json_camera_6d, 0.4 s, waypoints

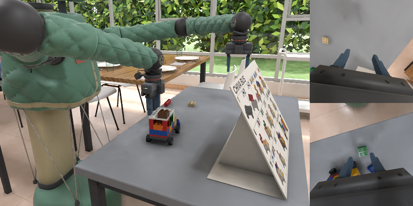R -5 29 998, 2 95 32, 49 -29 82, 50. L 382 -156 1133, 3 95 32, 94 8 -33, 67. Base. Camera 1154, -2 -95 -32
{"right": {"position": [-0.005, 0.029, 0.998], "rotation": [-0.873, -0.136, 0.468, 0.487, -0.290, 0.824], "gripper": 0.050}, "left": {"position": [0.382, -0.156, 1.133], "rotation": [0.335, -0.311, 0.889, 0.942, 0.084, -0.326], "gripper": 0.067}, "base": [0.000, 0.000, 0.000]}

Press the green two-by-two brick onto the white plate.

{"right": {"position": [-0.006, 0.041, 1.010], "rotation": [-0.868, -0.141, 0.475, 0.495, -0.292, 0.818], "gripper": 0.050}, "left": {"position": [0.383, -0.156, 1.134], "rotation": [0.335, -0.311, 0.889, 0.942, 0.084, -0.326], "gripper": 0.067}, "base": [0.000, 0.000, 0.000]}
